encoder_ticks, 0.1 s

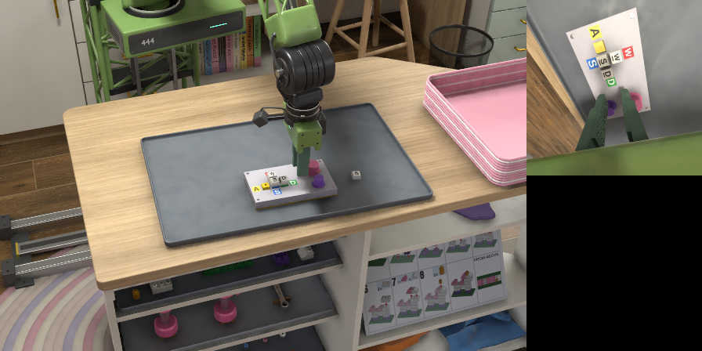R joints -1 44 99 0 37 -76, 883 13 55, 0 0 -100, -98 22 0, 23. Torso joints 588. Base. Camera 1921 -579 1004, -70 34 -63, 44 90 0
2037,2544,3179,2047,2470,1181,23,588,0,0,2048

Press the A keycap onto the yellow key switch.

2001,2548,3164,2048,2481,1245,30,588,0,0,2048
